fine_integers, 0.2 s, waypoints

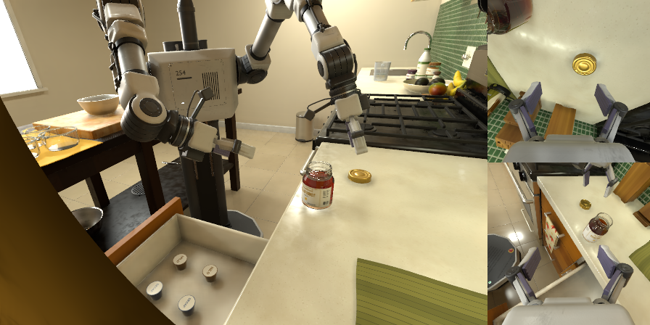R 635 -4 285, -8 85 -51, 92 26 29, 96. L 679 295 256, 36 16 -92, -80 57 -21, 90. Camera 1143 -160 514, -86 27 -43, 33 94 -6
63482,-424,28545,-12444,-19423,-10329,9600,67902,29489,25632,-12998,24087,-384,9030

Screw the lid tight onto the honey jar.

65981,2307,26141,-13678,-16844,-11466,9598,67709,30276,24518,-16703,23570,-330,9032
